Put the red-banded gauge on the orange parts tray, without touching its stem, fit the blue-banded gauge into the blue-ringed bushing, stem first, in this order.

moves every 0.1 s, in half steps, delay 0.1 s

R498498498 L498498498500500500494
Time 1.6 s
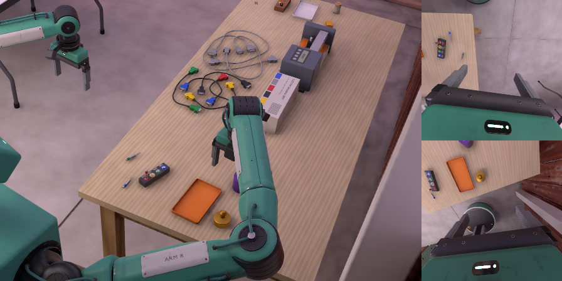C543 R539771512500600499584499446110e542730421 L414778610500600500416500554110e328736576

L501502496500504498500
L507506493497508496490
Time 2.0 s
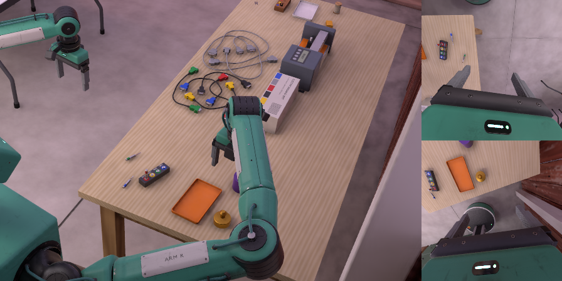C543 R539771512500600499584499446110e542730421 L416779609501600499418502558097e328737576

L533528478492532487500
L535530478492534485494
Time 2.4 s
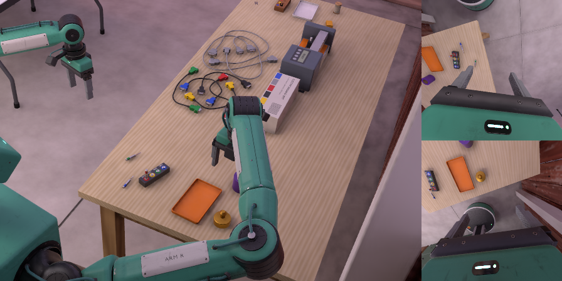C543 R539772512500600499584499446110e542730421 L423787605510599491437513577085e331744578

L535532478493536485500e519526507
L535532478495534483494e515524506
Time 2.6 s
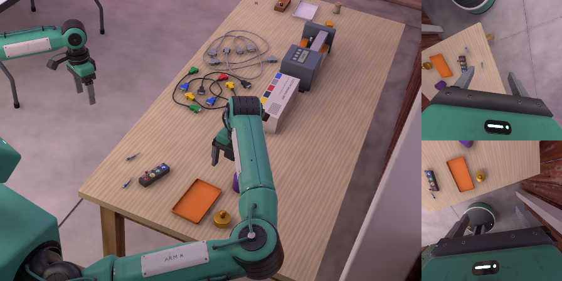C543 R539772512500600499584499446110e542730421 L426789603513598487445517582079e331745579

L537534476495534483500
L537532478495534481493
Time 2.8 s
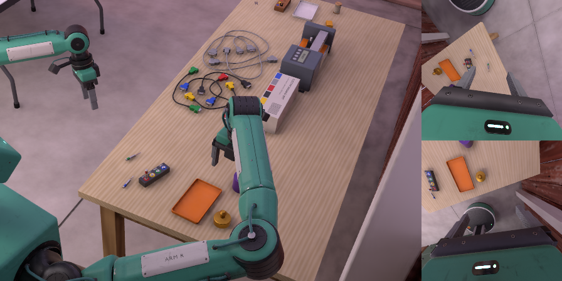C543 R539772512500600499584499446110e542730421 L430793601517597484457522588073e333747579

L535532478497534480500
L535532478497534480494
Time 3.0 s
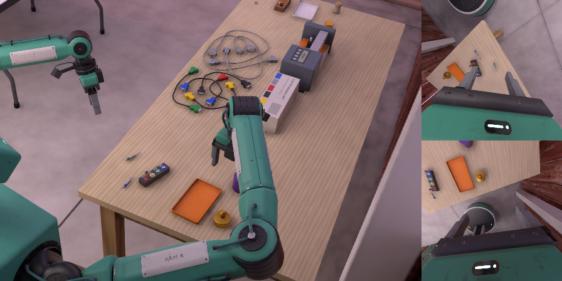C543 R539771512500600499584499446110e542730421 L434796599521596480470526592066e334751580

L537532476499534480500
L537532478498534478494
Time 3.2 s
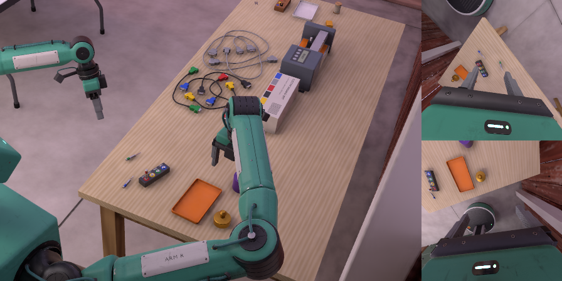C543 R539771512500600499584499446110e542730421 L438800596525594476484529594060e335754580

L537534478500532478500
L537534478500532478494e518534501
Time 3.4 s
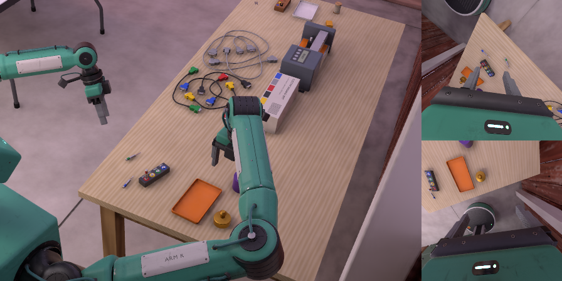C543 R539772512500600499584499446110e542730421 L442804594529592472498530595054e337758581

L537532478500532478500e522532500
L537532478500530476493e522534500
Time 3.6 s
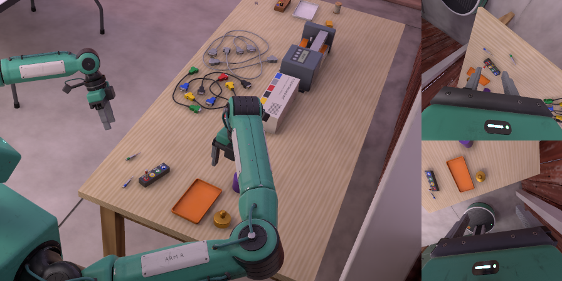C543 R539771512500600499584499446110e542730421 L446807592532589469512529595048e339762581

L537534478502530475500
L537532478502530475495
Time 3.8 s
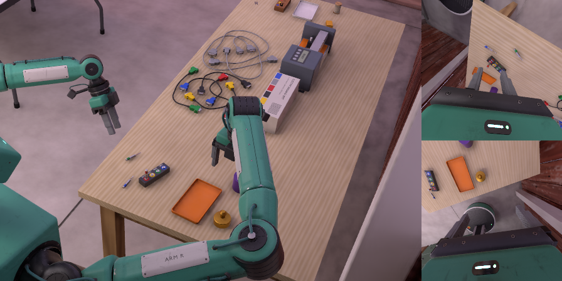C543 R539772512500600499584499446110e542730421 L451812589537586464528527592041e342767581

L539532475504530473500
L539534477504530473500
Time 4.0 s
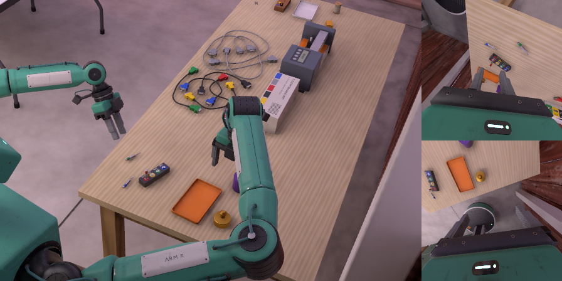C543 R539771512500600499584499446110e542730421 L455814587540583461537524590036e343769581

L539538475504528473500
L544542473506526473500
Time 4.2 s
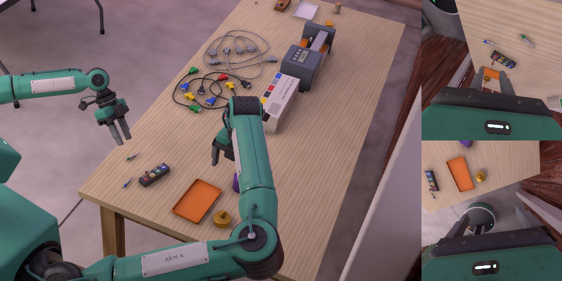C543 R539771512500600499584499446110e542730421 L459818585543580458549519585036e345774580

L546546470506524473500
L546546470506524475500e537544488
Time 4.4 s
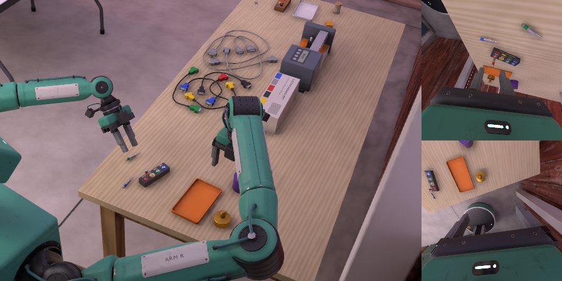C543 R539772512500600499584499446110e542730421 L464823582547576455558512581036e348779579

L538544474505520479500
L529532479504514485500
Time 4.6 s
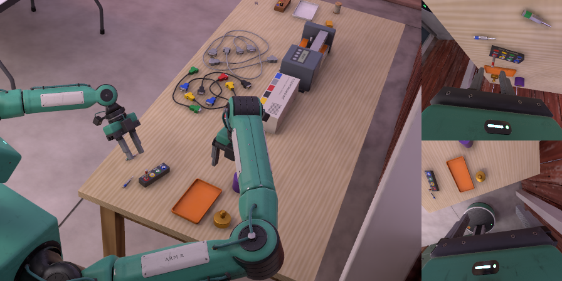C543 R539771512500600499584499446110e542730421 L469828579549573452566505575036e351784578

L516518487503506491500
L505504493501502496500
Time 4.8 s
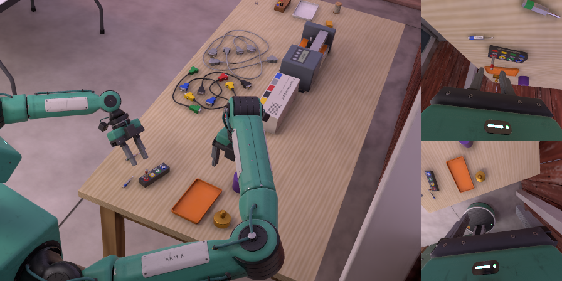C543 R539772512500600499584499446110e542730421 L471832577550571451569501572036e354787577

L498498498
hold
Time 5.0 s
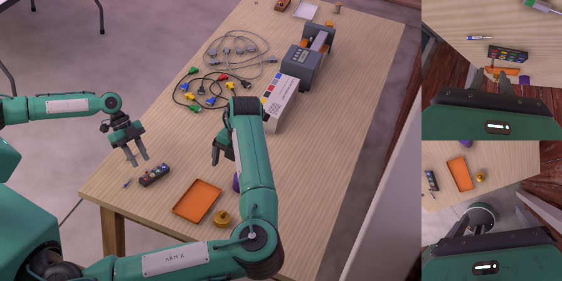C543 R539772512500600499584499446110e542730421 L472832577551571451569500572036e355788577

hold
hold
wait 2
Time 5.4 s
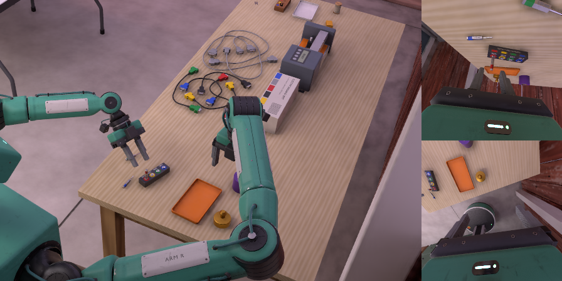C543 R539772512500600499584499446110e542730421 L472832577551571451569500572036e354788577

L496496499
hold
hold
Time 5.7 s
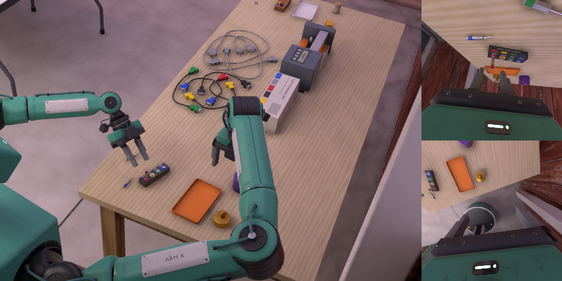C543 R539772512500600499584499446110e542730421 L472832577551571451569500572036e354788577

R498498498 L498498498
L501504496
L503512493
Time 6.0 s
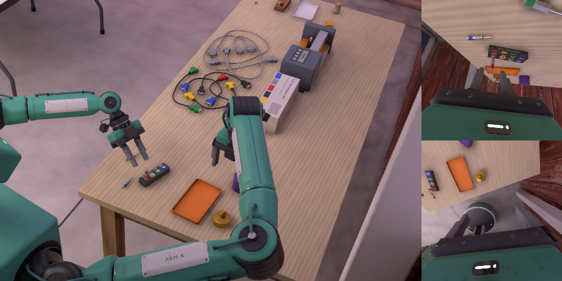C543 R539772512500600499584499446110e542730421 L472832577551571451569500572036e354789577

L506520489
L508526489
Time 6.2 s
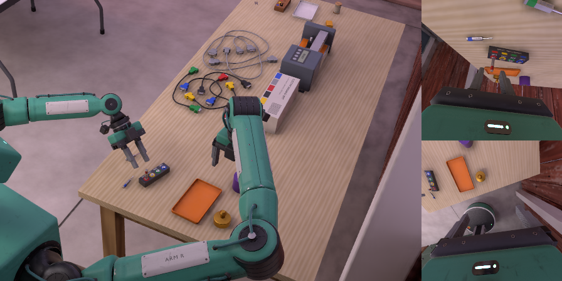C543 R539772512500600499584499446110e542730421 L472833576551571451569500572036e355789577

L510528488
L508526489
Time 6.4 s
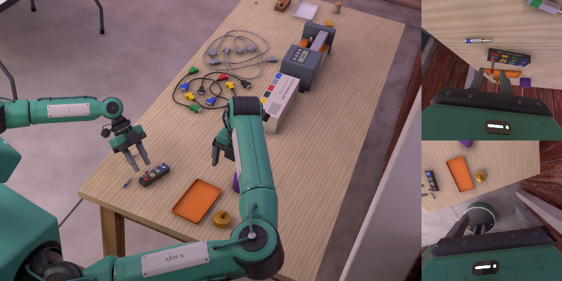C543 R539772512500600499584499446110e542730421 L473837575551571451569500572036e356791576

L507520491
L503514493
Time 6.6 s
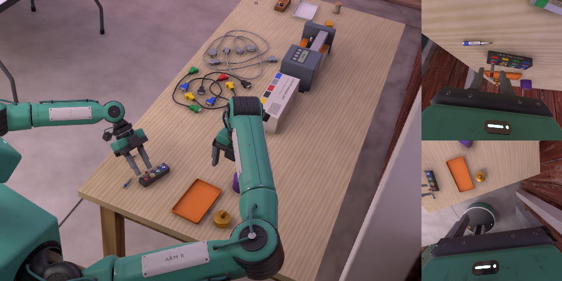C543 R539772512500600499584499446110e542730421 L474839574551571451569500572036e357792575

L501506496
hold
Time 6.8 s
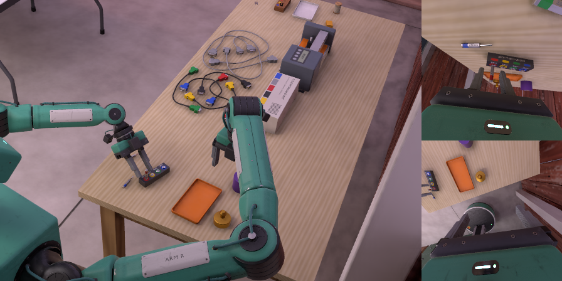C543 R539772512500600499584499446110e542730421 L475841574551571451569500572036e358793575

hold
L498496498500500500464
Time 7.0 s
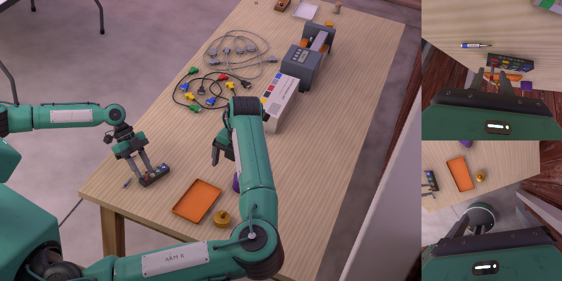C543 R539772512500600499584499446110e542730421 L475841574551571451569500572036e358793575

hold
L498498500
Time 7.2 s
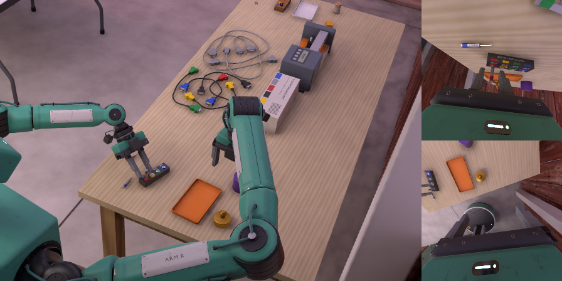C543 R539772512500600499584499446110e542730421 L475841573551571451569500572022e358793575

hold
hold
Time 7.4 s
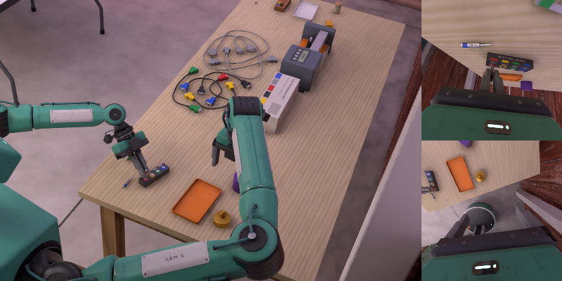C543 R539772512500600499584499446110e542730421 L475841574551571451569500572007e358793575

hold
L498486498e505488503
L498472498
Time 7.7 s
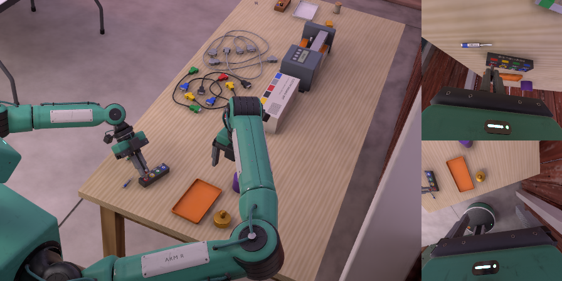C543 R539772512500600499584499446110e542730421 L475841574551571451569500572007e358793575

L498462498
L498460498502500500500
